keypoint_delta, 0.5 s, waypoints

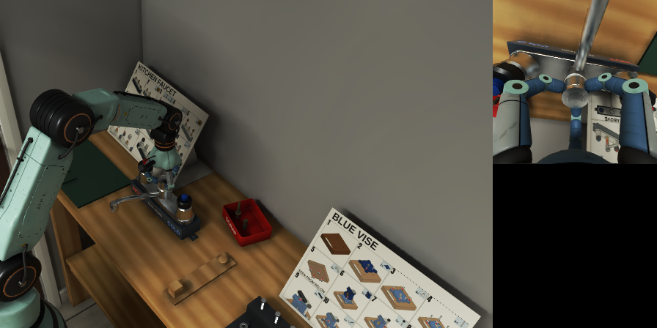R -147 1011 1103, 0 100 -1, -40 1 92, 33, tips 0 -24 132, 23 11 132, -19 14 132. Base. Camera 1125, 7 63 77, 99 -11 0

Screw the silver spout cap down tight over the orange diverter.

R499499500491500512509500488t500521485i468490475m525480476 B500500500
